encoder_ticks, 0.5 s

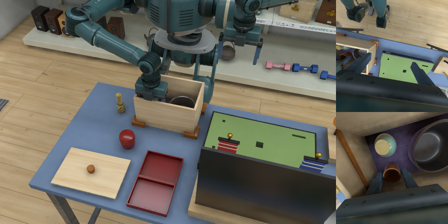R joints 95 10 -104 93 -85 77 -100, 420 19 833, -1 -1 -100, -2 100 -1, 50. L joints -4 113 29 133 -57 91 -130, 280 291 1022, 0 0 -100, 0 100 0, 110. Torso joints 311. Base. Camera 1157 332 1666, -64 -22 -74, -31 95 -2
3132,2166,861,3106,1080,2922,914,50,2006,3334,2375,3566,1403,3080,572,110,311,0,0,2048

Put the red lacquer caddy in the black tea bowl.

3153,2171,878,3115,1094,2939,916,53,2007,3334,2376,3566,1403,3080,572,110,311,0,0,2048
